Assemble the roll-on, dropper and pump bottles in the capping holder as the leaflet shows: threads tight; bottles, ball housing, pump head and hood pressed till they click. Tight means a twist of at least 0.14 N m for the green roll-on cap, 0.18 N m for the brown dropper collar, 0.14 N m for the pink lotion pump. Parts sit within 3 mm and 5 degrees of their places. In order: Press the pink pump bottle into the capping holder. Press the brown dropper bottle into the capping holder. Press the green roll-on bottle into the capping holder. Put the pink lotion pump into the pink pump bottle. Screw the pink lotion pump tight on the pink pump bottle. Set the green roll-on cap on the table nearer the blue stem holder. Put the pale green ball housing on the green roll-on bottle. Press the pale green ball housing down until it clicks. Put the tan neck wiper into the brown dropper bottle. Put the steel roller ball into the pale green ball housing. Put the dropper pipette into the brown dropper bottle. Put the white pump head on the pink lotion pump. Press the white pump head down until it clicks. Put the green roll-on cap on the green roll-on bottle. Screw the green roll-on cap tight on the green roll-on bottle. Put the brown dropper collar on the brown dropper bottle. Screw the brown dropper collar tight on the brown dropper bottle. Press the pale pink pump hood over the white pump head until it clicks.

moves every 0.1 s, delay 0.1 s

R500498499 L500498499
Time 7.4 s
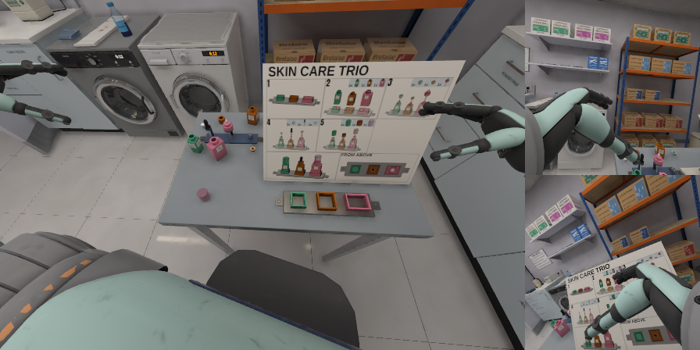C558 R566551302408529528527493596081t513490603i518589604m503590605e622590217 L411542320577546544526540412080t513510603i518411604m503411605e384595243 E518551

R500496498e502495498 L500496498e498495495
R500491498e505485494 L500491498e494484484
R499485497501500500500e506475491 L499485497501500500500e491474478
R500480497e505469490 L499481497e491468478
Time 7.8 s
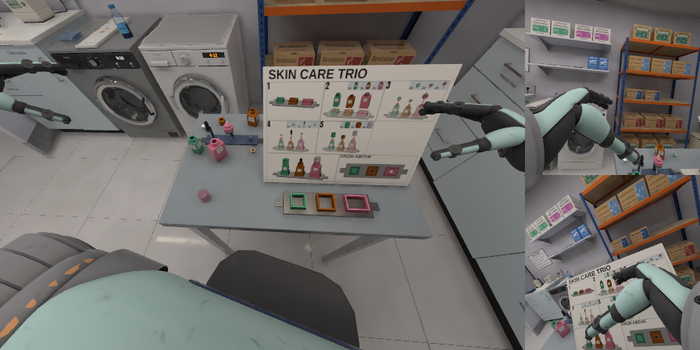C558 R566551303408529528527493596081t513490603i518589604m503590605e623589216 L411541321577546544526540412080t513510603i518411604m503411605e383594241 E518551

R500476498e505465492 L500476497e490464482
R500473499e505464494 L500473498e490463485
R500475499e503467495 L500475500e492466489
R501478500e501471494 L500478500e494470491
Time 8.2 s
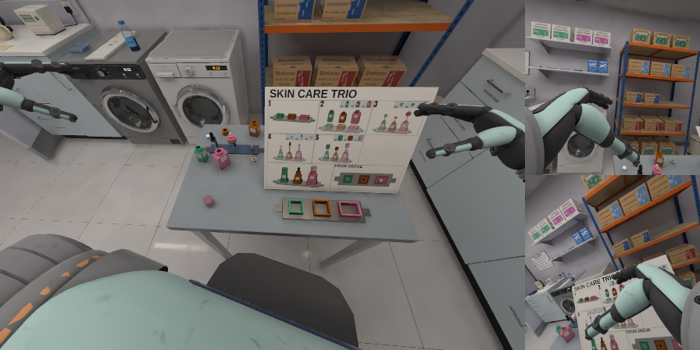C556 R567550307408529528527492596081t513490603i518589604m503590605e627584218 L412541325577546544526541412080t513510603i518411604m503411605e380588238 E518551

R500480500e501473495 L500479499e496473492
R500479499e501473496 L501479499e496473493
R501478499e501473496 L501478500e495473494
R501479499e501473496 L500478500e496473494
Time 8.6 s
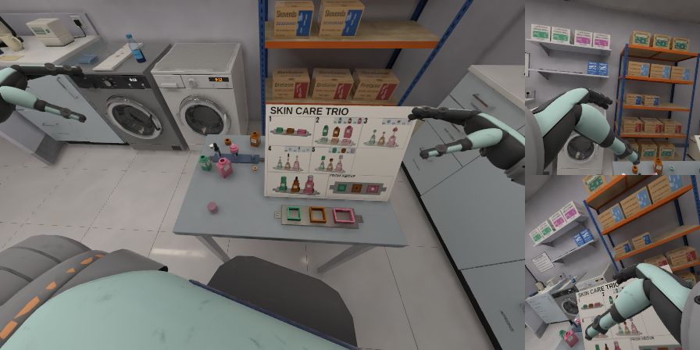C554 R569551311408529528527492596081t513490603i518589604m503590605e629582219 L414542329577546544526541412080t513510603i518411604m503411605e378585238 E518551

R500479500e501473496 L500479500e496473494
R500479500e501474497 L500480500e497474494
R500481500e500475497 L500480499e497475495
R501481500e501475497 L500480500e497475495
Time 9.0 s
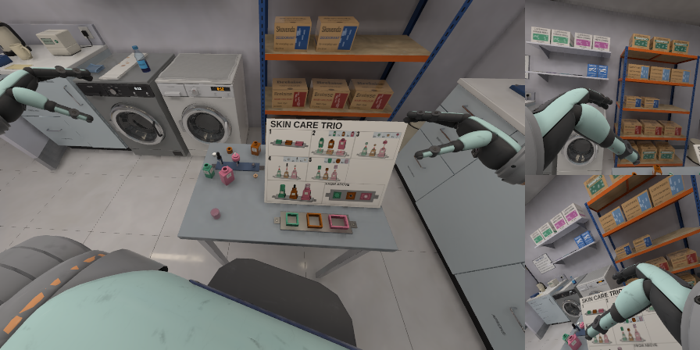C553 R570552314408529528527493596081t513490603i518589604m503590605e630580221 L414543332577546544526541412080t513510603i518411604m503411605e377583238 E518551

R501481500e501475497 L501480500e497475496
R500481500e501475497 L501481500e497475495
R500481500e501474497 L500481500e497474495
R501484500e501475496 L500484500e498476495
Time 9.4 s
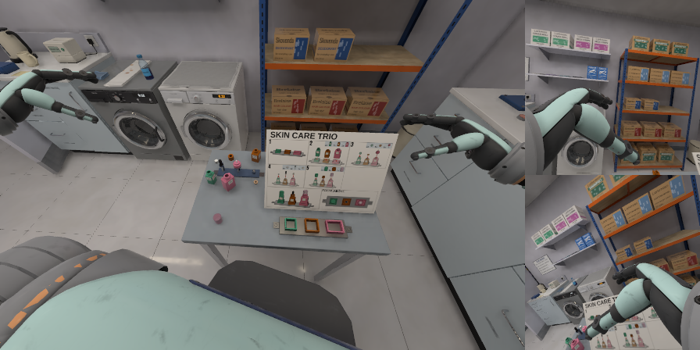C552 R570553316408529528527492596081t513490603i518589604m503590605e631576221 L415543334577546544526541412080t513510603i518411604m503411605e377580238 E518551

R501489500e500480495 L501489500499500500500e500481494
R501496500499500500500e501488497 Le500489496
Re501495499
hold
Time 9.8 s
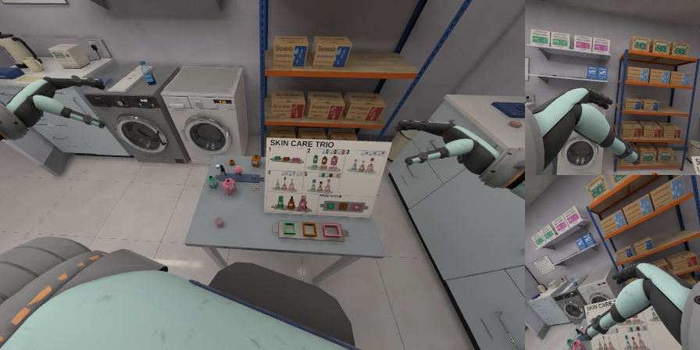C551 R571556317408529528527493596081t513490603i518589604m503590605e632575221 L416546335577546543526540412080t513510603i518411604m503411605e377579237 E518551

R500497500
hold
hold
B499506505
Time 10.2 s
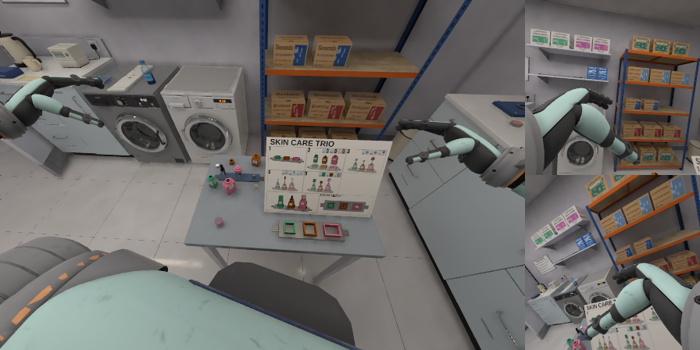C551 R571555317408529528527493596081t513490603i518589604m503590605e632575221 L416546335577546543526540412080t513510603i518411604m503411605e376578237 E518551

B498516513
B496527522
B494538530
B492547538
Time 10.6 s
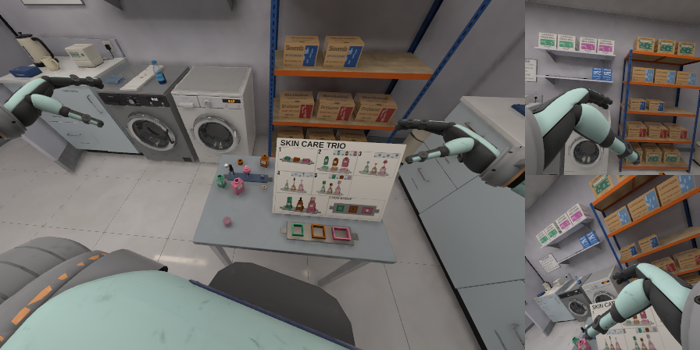C551 R570556317408528528527494596081t513490603i518589604m503590605e631575220 L415545335577547544525540412080t513510603i518411604m503411605e375578239 E518551

B491554544
B490559548
B489563551
B488564552
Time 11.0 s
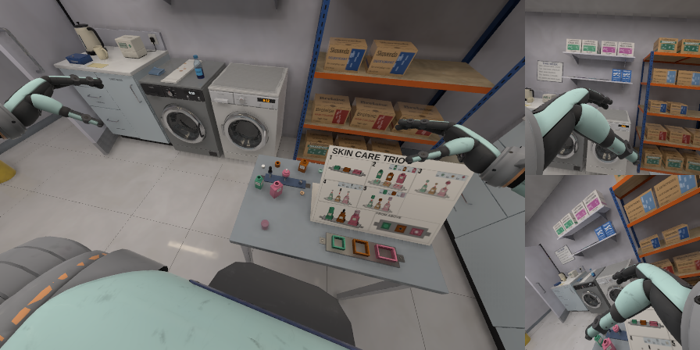C551 R571555317408529528527493596081t513490603i518589604m503590605e636574217 L416546335577546543526540412080t513510603i518411604m503411605e380578238 E518551

B488563552
B489560549
B491556545
B492549540
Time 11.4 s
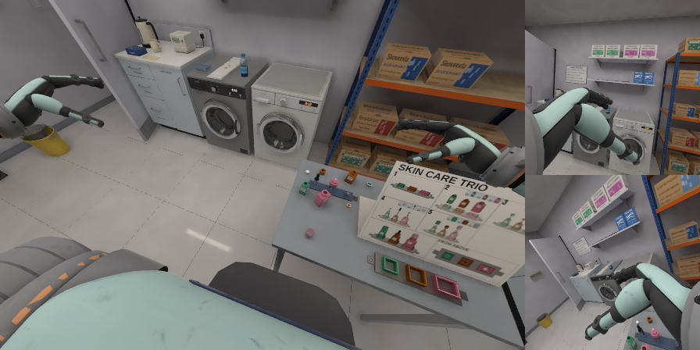C551 R571555317408529528527493596081t513490603i518589604m503590605e636575218 L416546335577546543526540412080t513510603i518411604m503411605e380578238 E518551

B494540533
B495530525
B497519516
B499508507
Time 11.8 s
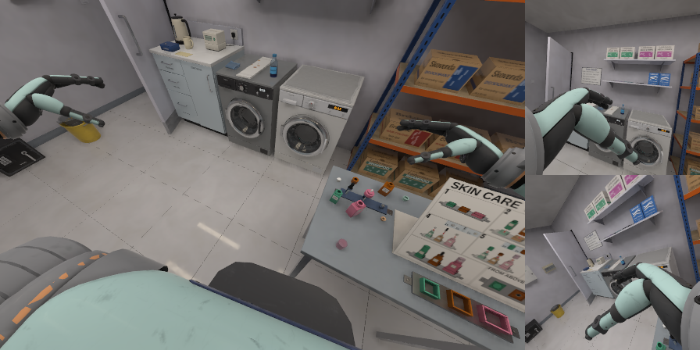C551 R572555317409529528527493596081t513490603i518589604m503590605e636575219 L417546335578546543526540412080t513510603i518411604m503411605e380578237 E518551

hold
hold
hold
hold
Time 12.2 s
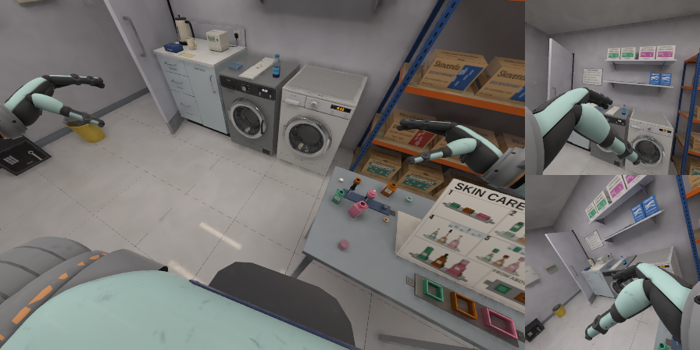C551 R571555317408529528527493596081t513490603i518589604m503590605e631575221 L416545335577546543525540412080t513510603i518411604m503411605e375578237 E518551

hold
hold
hold
hold
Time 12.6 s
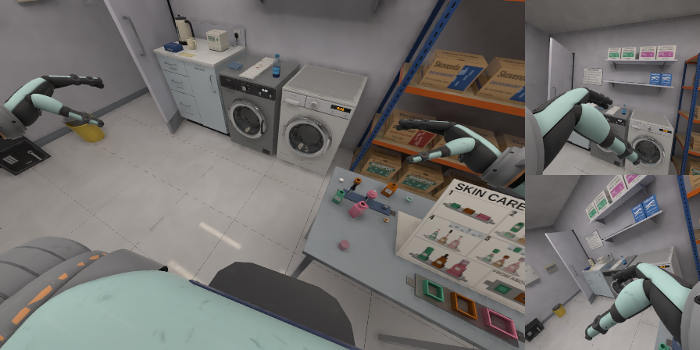C551 R571555317408529528527493596081t513490603i518589604m503590605e633575221 L416546335577546543526540412080t513510603i518411604m503411605e377578237 E518551

hold
E499500
E486500
E461500
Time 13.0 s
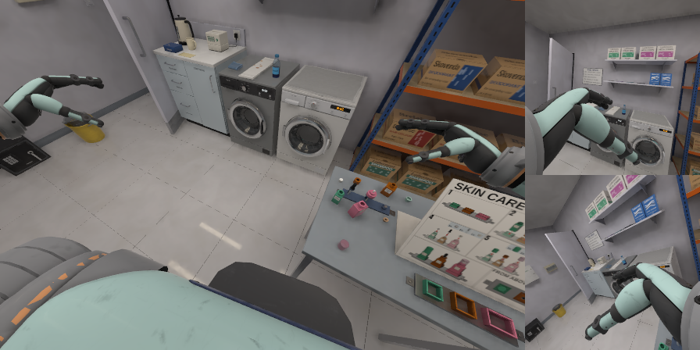C551 R570555317408529527527493596081t513490603i518589604m503590605e632575221 L415546335577546544526540412080t513510603i518411604m503411605e376578237 E518551

E429500
E397500
E372501
E358501
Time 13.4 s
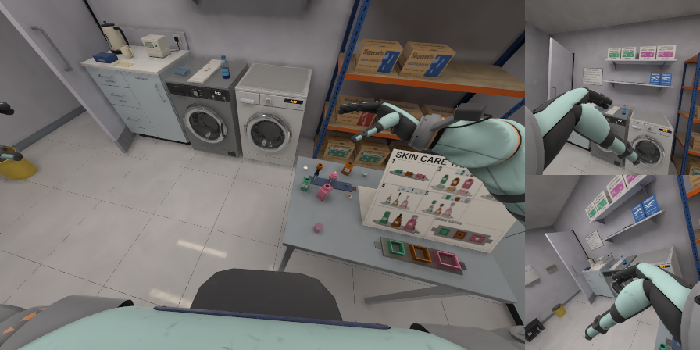C551 R547555332404529504502493600081t513490603i518589604m503590605e631575254 L393546310564546561547540421080t513510603i518411604m503411605e379578206 E504551

E355501
E365500
E386500
E416500
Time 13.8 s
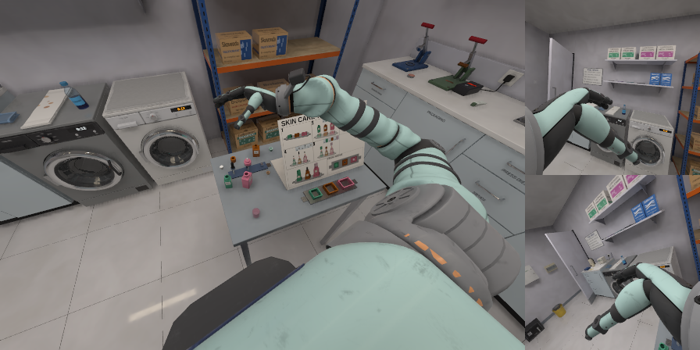C551 R474555338423529443439493579081t513490603i518589604m503590605e588575331 L367546224511546588586540468080t513510603i518411604m503411605e423578134 E465551

E451500
hold
hold
hold
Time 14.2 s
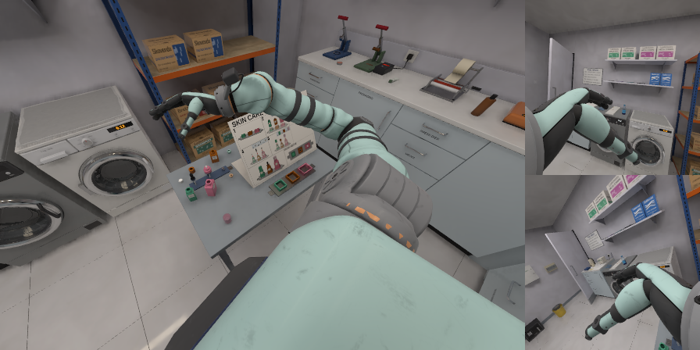C551 R451555329438529427423493563081t513490603i518589604m503590605e564575347 L372546194491546588591540488080t513510603i518411604m503411605e447578119 E452551

hold
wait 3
R500497499498500501500
R499493498493500503500e499503499
R498488497486500505500e498505499
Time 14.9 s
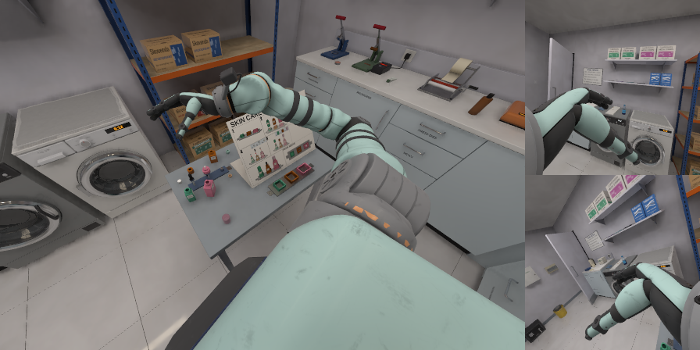C551 R450554329438526426422494563081t513490603i518589604m503590605e563575348 L372546194491546588591540489080t513510603i518411604m503411605e447578119 E451551

R498483496479500507500e497508498
R499477496471499509500e496512497
R500471498464498511500e495514496
R502468502457497512500e494517494
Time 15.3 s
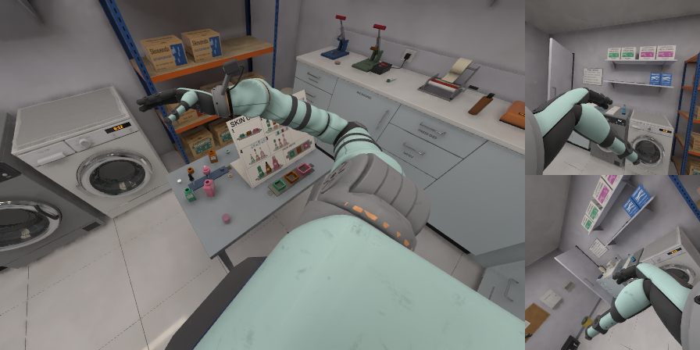C551 R449545327438491422422509562081t513490603i518589604m503590605e562578347 L373546194491546588591540489080t513510603i518411604m503411605e447578119 E451551

R505466508451495514500e493519493
R508466516445493516500
R512471525439490517500
R516477534435487519500
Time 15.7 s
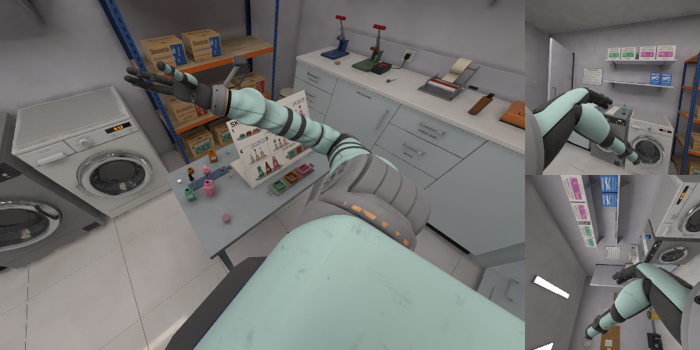C551 R452529333453427451413531537081t513490603i518589604m503590605e559586344 L373546194491546588591540489080t513510603i518411604m503411605e447578119 E451551

R518487541432484522500e489525486
R519500547430482525500e489525485
R519515549429481528500e488525484
R517530548429482531500e488524483
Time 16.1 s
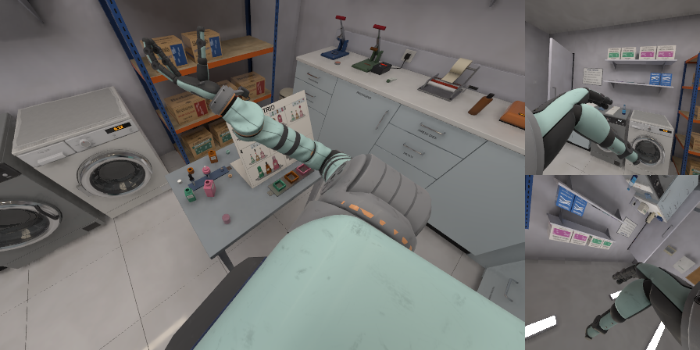C551 R461525355485408537402511486081t513490603i518589604m503590605e554596338 L372546194491546588591540489080t513510603i518411604m503411605e447578119 E451551

R515542542431483534500e487523481
R512553534433486537500e486523479
R509560524435490538500e485522478
R506565514436493539500e483522476
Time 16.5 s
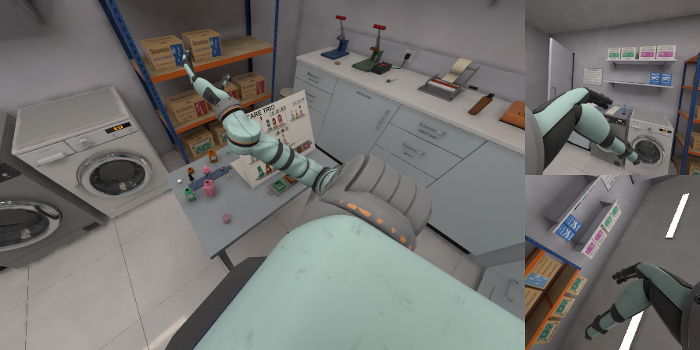C551 R467548374498482598419442488081t513490603i518589604m503590605e550606330 L373546194491546588591540489080t513510603i518411604m503411605e447578119 E451551

R501568503436495540500e482522473
R497567493439499539500e480521471
R495561483443503535500e479518471
R494553476448505530500e480516472
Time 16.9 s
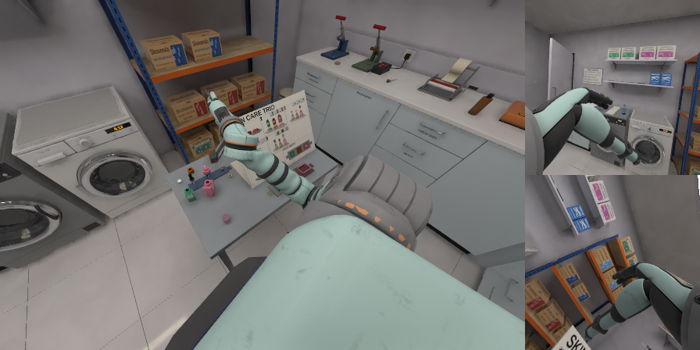C551 R466580373478563574462424553081t513490603i518589604m503590605e543616319 L372546194491546588591540489080t513510603i518411604m503411605e447578119 E451551

R494544473453506525500e482513474
R494536472459507521500e484510477
R495527474465508516500e486508480
R496521476471507512500e487505482
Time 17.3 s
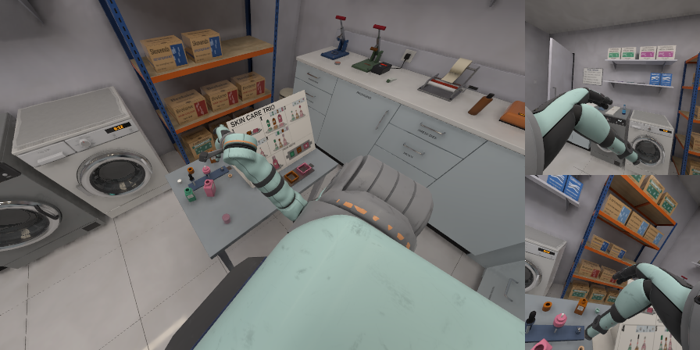C551 R463598360456585530488461591081t513490603i518589604m503590605e536622307 L373546194491546588591540489080t513510603i518411604m503411605e447578119 E451551

R497515480478505509500e490504485
R499510486484504506500e492503489
R500506491489503504500e494502493
R500502496494501502500e496500496
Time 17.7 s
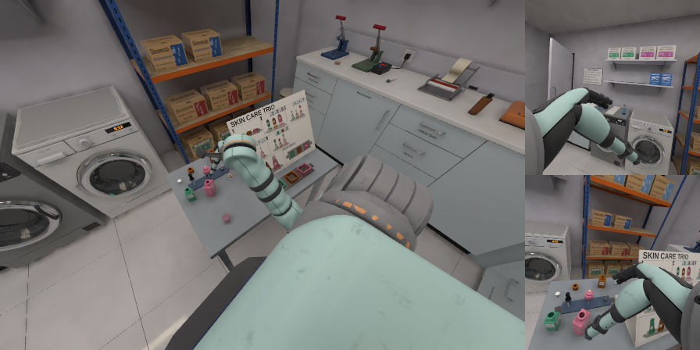C551 R462606350445583503500497600081t513490603i518589604m503590605e532623301 L373546194491546588591540489080t513510603i518411604m503411605e447578119 E451551

R500500500498500500500e498500499
Re500499500
R501500501
hold
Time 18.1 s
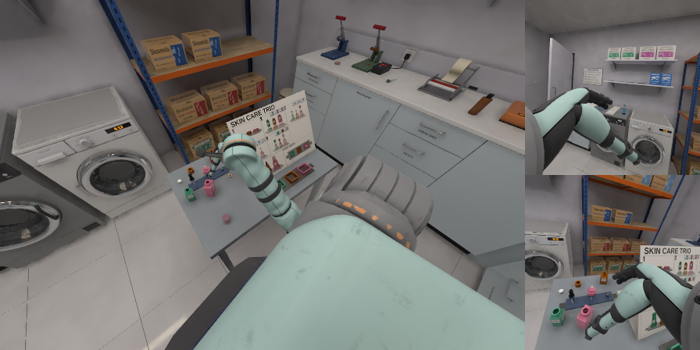C551 R461606349444583501501500600081t513490603i518589604m503590605e531624300 L373546194491546588591540489080t513510603i518411604m503411605e447578119 E451551

hold
hold
Ri501500500m501500500
Ri502500500
Rm502500500
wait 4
R499507503t500504501i500493501m500496500e510500507
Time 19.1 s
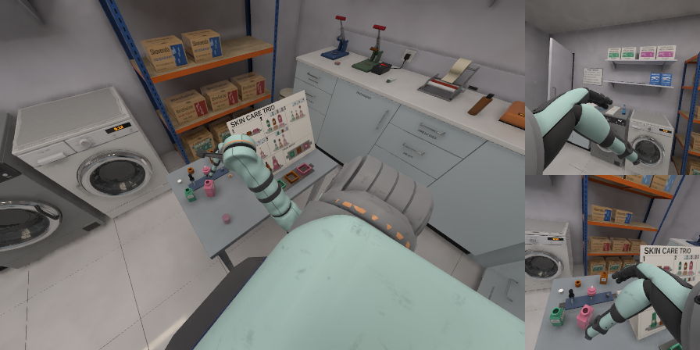C551 R461607349444583501501500600081t513490603i520589604m505590605e531624299 L372546194491546588591540489080t513510603i518411604m503411605e447578119 E451551

R497516505t500509501i500487501m500490500e518499508
R496525507t500511501m500488500e521499504
R495530508500501501500t500506500i500495500m500490500e521499502
R494536509t500504500i500498500m500495500e519499502
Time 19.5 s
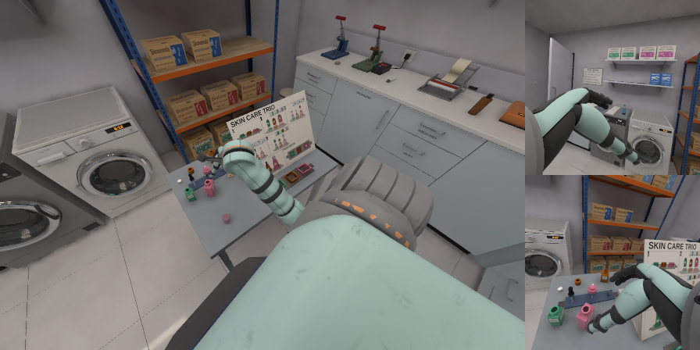C551 R460613351445583501501500600070t513497605i520578605m505581605e537623302 L373546194491546588591540489080t513510603i518411604m503411605e447578119 E451551

R494537510t500504500i500497500e515499502
R495533509t500516500i500491500m500494499e511499501
R495526507t500504500i500499500m500498500e507499501
R497520505t500499500i500502500m500499500e504499501
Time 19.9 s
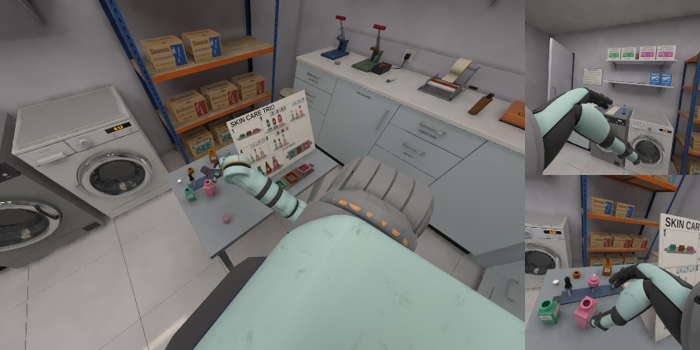C551 R457629354444583501502500600058t513504605i520574605m505576605e544623303 L373546194491546588591540489080t513510603i518411604m503411605e447578119 E451551

R498515504m500502501e503499501
R499508502m500502500
Rm500501500
hold
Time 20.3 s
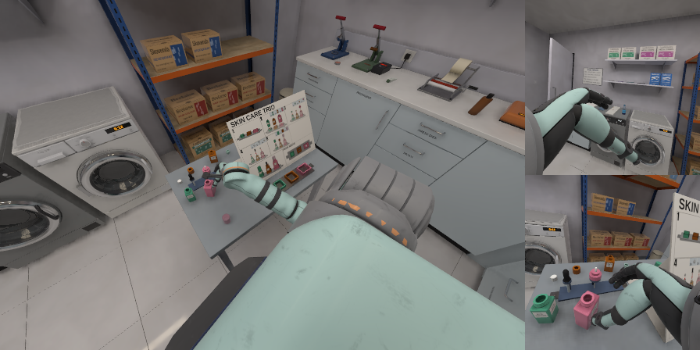C551 R456636356444583501502500600059t513504605i520575605m505575605e545622303 L373546194491546588591540489080t513510603i518411604m503411605e447578119 E451551

hold
hold
hold
R501498502
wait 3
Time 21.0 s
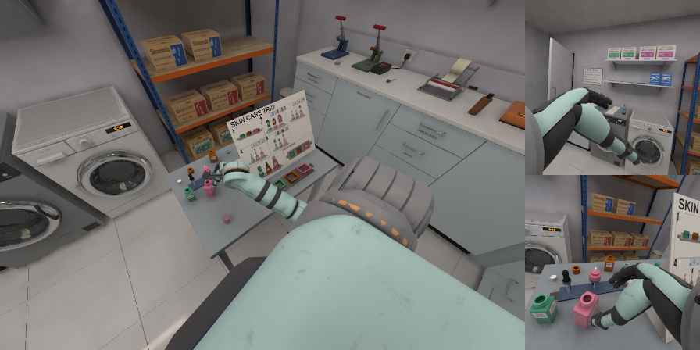C551 R456636356444583501502500600060t513503605i520575605m505576605e545622303 L373546194491546588591540489080t513510603i518411604m503411605e447578119 E451551

R496505500
R491512500499500501500
R489516501
R488516501t500502500i500498500m500497500
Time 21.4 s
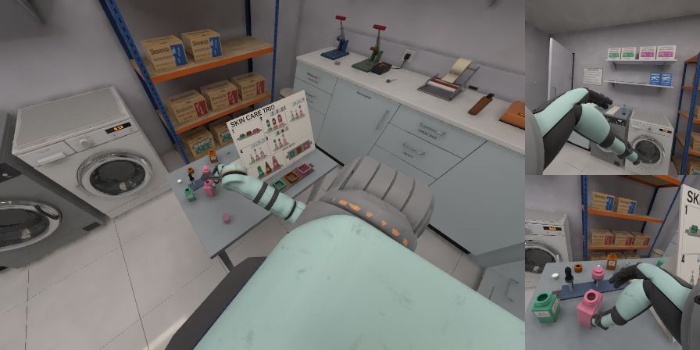C551 R453640356443582501502501600060t513503605i520575605m505576605e544623303 L372546194491546588591540489080t513510603i518411604m503411605e447578119 E451551

R489515501i500499500m500499500
R490514501t500507500i500497500m500496500
R492512501t500503500i500497500
R495508500t500505500m500497500e497499503
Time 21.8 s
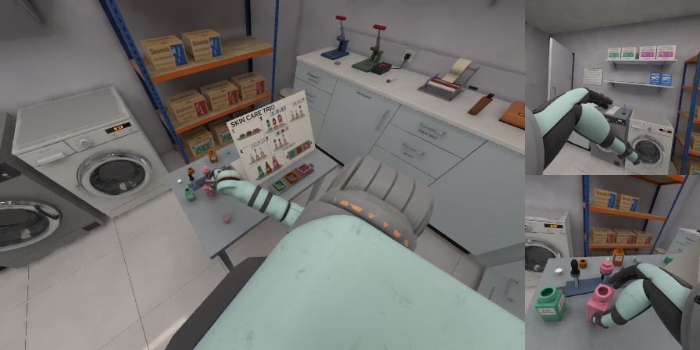C551 R449646356443582500502501600056t513505605i520574605m505574605e541623303 L373546194491546588591540489080t513510603i518411604m503411605e447578119 E451551

R498504500t500499500m500499500
R500501501
hold
Rt500502500i500498500m500497500
Rt500504500i500495500m500495500
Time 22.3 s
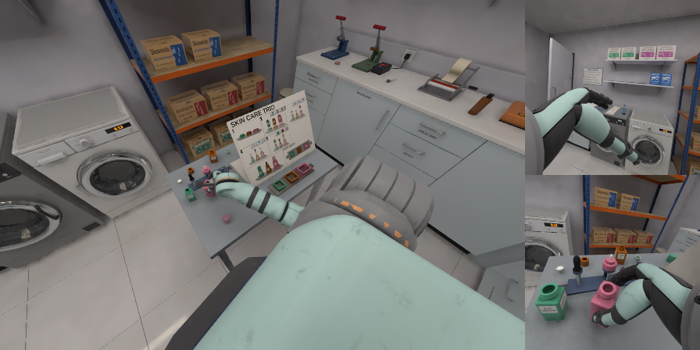C551 R447649356443582501502501600052t513507605i520572605m505571605e540623304 L372546194491546588591540489080t513510603i518411604m503411605e447578119 E451551

Rm500495500
Rt500504500i500495500m500495500
Rt500504500i500495500m500495500
Rt500499500i500495500m500500499
Rt500503500i500499500m500499500
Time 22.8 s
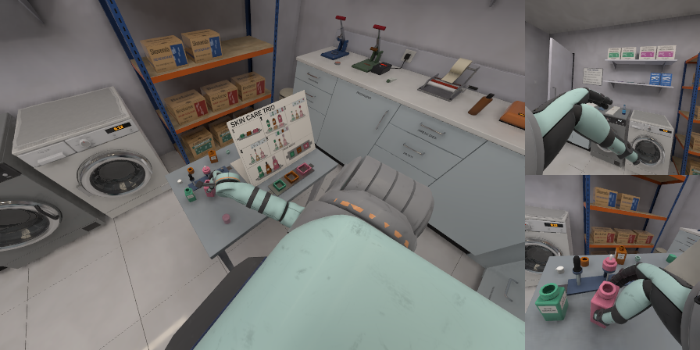C551 R447649356443582501502501600043t513510605i520565606m505566605e540623304 L373546194491546588591540489080t513510603i518411604m503411605e447578119 E451551

Rt500511499i500497500m500496499
Rt501518497i500494499m500492498
Rt501518497
Rt501518497i499491498m500490498
Ri499490498
hold
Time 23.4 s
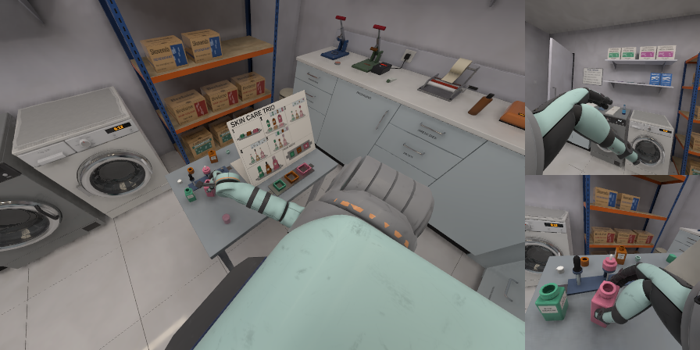C551 R447649356443582501502501600040t513512605i520565605m506565605e540623304 L373546194491546588591540489080t513510603i518411604m503411605e447578119 E451551

Ri499491499
hold
R500497500
R501491500
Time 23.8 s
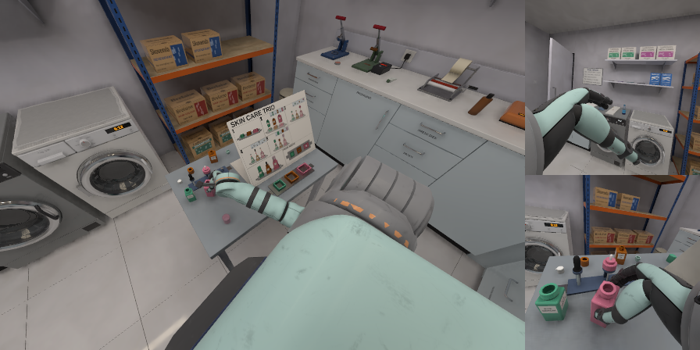C551 R447649356443582501502501600040t513512605i520565605m506565605e540623304 L373546194491546588591540489080t513510603i518411604m503411605e447578119 E451551

R503484501
R511479499500502500500
R520476497500504500500
R533480494500507500500
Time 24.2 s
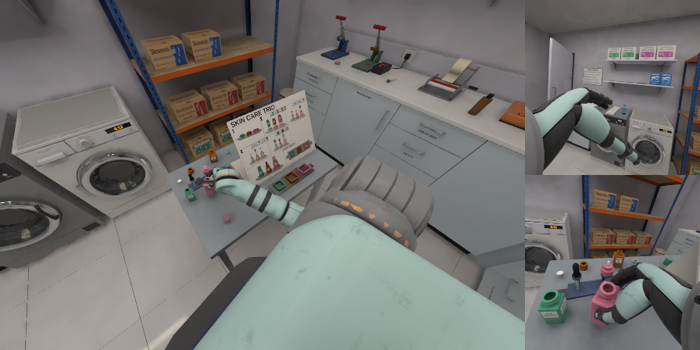C551 R449643355443582501503501600040t513512605i520565605m506565605e540623302 L373546194491546588591540489080t513510603i518411604m503411605e447578119 E451551

R544486493500510500500e525503477
R549492492500512500500e529502474
R551497493500512500500e530500472
R551499497500512500500e530497473
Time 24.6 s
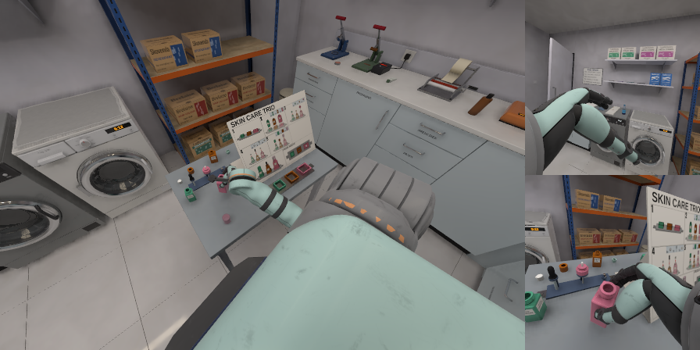C551 R466636353444582509516501599040t513512605i520565605m506565605e550624293 L373546194491546588591540489080t513510603i518411604m503411605e447578119 E451551

R551499501500513500500e529495475
R550500505500513500500e527493479
R550501510500512499500
R548500515500512499500t502517497
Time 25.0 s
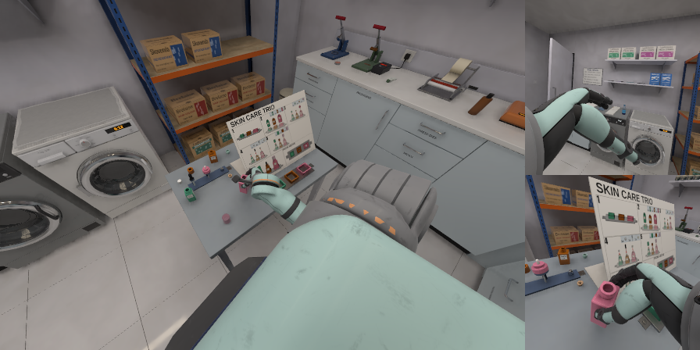C551 R488636353446582519534501594040t513512605i520565605m506565605e563622283 L372546194491546588591540489080t513510603i518411604m503411605e447578119 E451551

R546499519500512500500e518492492
R545500523500512500500e516493498
R544500525500513500500e512494501
R543500526500513500500e509495502
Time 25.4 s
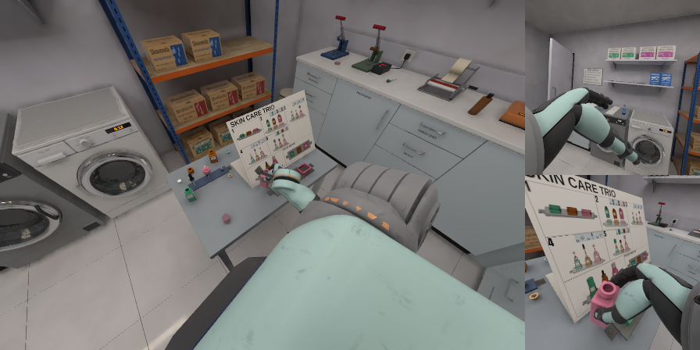C551 R508636361450582528550501586040t513512605i520565605m506565605e571619279 L372546194491546588591540489080t513510603i518411604m503411605e447578119 E451551

R542499526500512499500e508495504
R542499526500512499500e508496506
R543499526500512500500e507496507
R542500525500512500500e506496508
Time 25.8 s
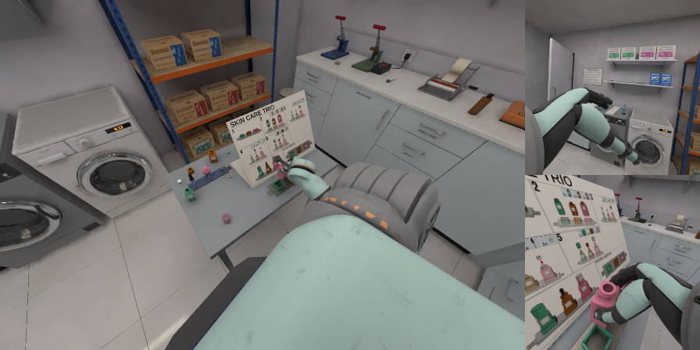C551 R527636373456582537565501576040t513512605i520565605m506565605e575616281 L372546194491546588591540489080t513510603i518411604m503411605e447578119 E451551

R541500525500512499500e506496509
R536501522500509499500e506496510
R529502518500506500500e506496508
R521504513500504500500e505497505
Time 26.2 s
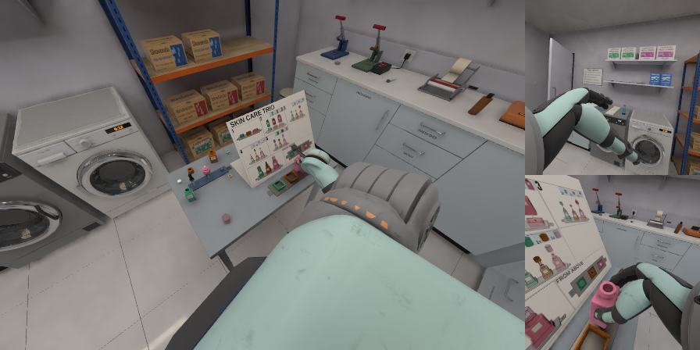C551 R545637383462582543576501564040t513512605i520565605m506565605e578614285 L372546194491546588591540489080t513510603i518411604m503411605e447578119 E451551

R512506508e503497502
R505504504501501499500e502499501
Re501500500
hold
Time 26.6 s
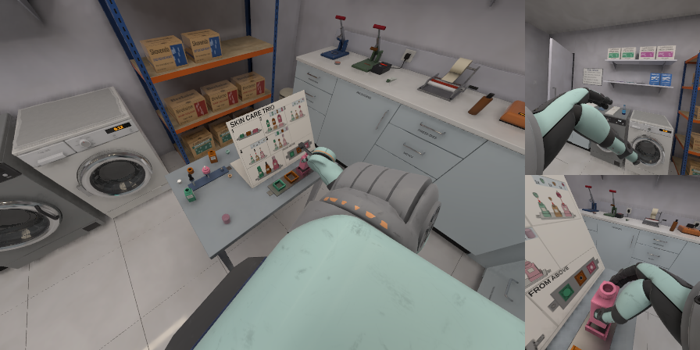C551 R552639387464582545579501562040t513512605i520565605m506565605e580613286 L372546194490546588591540489080t513510603i518411604m503411605e447578119 E451551

hold
hold
R500499501
R500501500499500500500
R499503500498500499500
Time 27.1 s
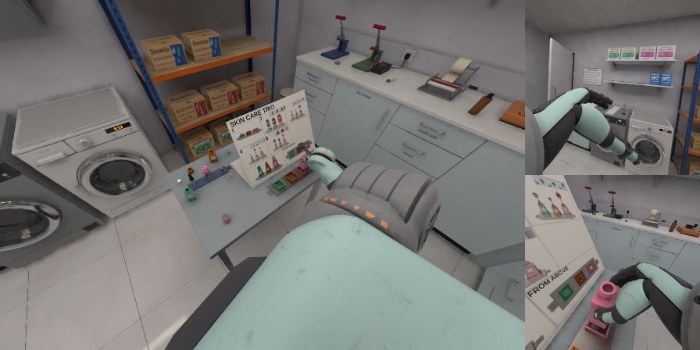C551 R552639387465582545579501561041t513511605i520565605m506565605e580613286 L372545194491546588591540489080t513510603i518411604m503411605e447578119 E451551

R499505500
R499506500
R499506500
R500506501
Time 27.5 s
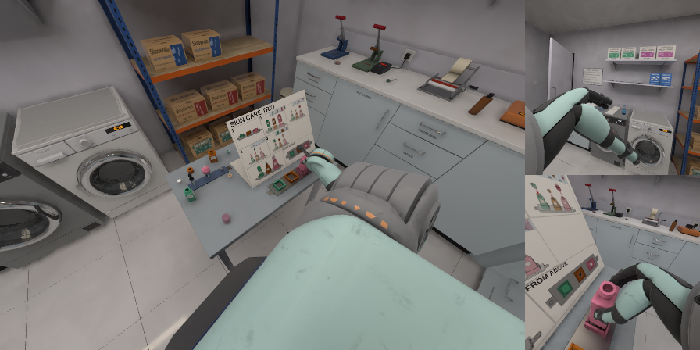C551 R552642387465583543579501561041t513511605i520565605m506565605e580613286 L372545194491546588591540489080t513510603i518411604m503411605e447578119 E451551

R500506501
R500506500
R499504500
hold
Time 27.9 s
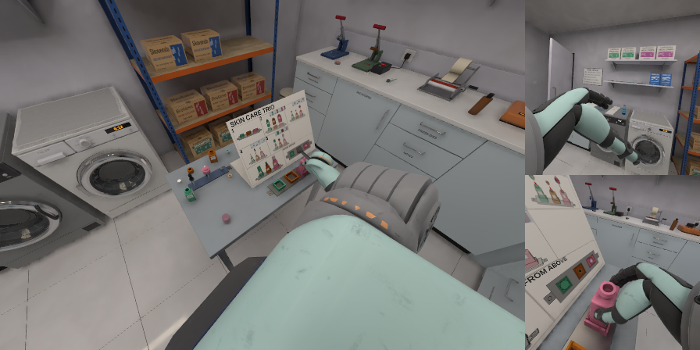C551 R552645387465583543579501561041t513511605i520565605m506565605e579614286 L372545194491546588591540489080t513510603i518411604m503411605e447578119 E451551

hold
hold
R500500500501501498500t502529492i499486497m499485495
R499501500503501497500t504543483i498478494m499478491
R499502500502500498500t505546481i498476493m499477490
